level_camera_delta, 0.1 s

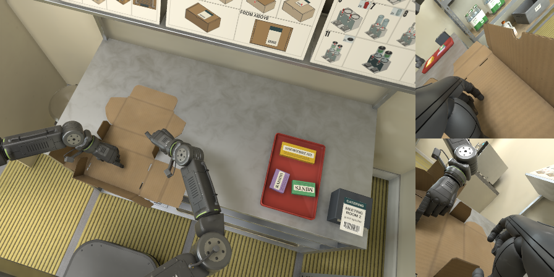R -163 1002 400, -28 93 24, -71 -37 60, 28, tips 12 11 91, 13 68 91, 5 37 62, -8 34 55, -18 33 50. L -340 1096 358, 0 100 0, -95 0 33, 47, tips 12 1 104, 13 -82 104, 6 -37 63, -8 -34 56, -18 -33 50. Base. Camera 1829, 2 92 39, 100 -2 0

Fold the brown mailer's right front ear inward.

R507498469499515499507t501496502i500504503m500500500r500500500l500500500 L500508500500500501485t500492500i499502501m500500500l500500500 B500500500
